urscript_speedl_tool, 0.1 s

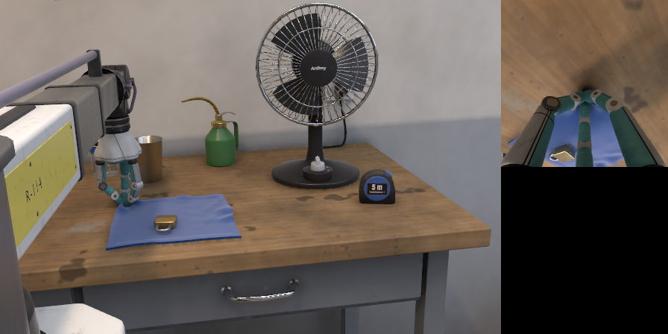R -281 407 1147, 0 100 1, 89 -1 47, 0, tips 0 -6 146, 5 2 147, -11 6 145. Camera 424, -1 29 96, 100 3 0

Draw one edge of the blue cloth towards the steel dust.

speedl(in_tool([0.004, 0.000, 0.001, -0.13, 0.29, 0.00]), a=5)
rq_move(201)
set_thumb([0.000, 0.000, 0.000])
set_index([0.000, 0.000, 0.000])
set_middle([0.000, 0.000, 0.000])
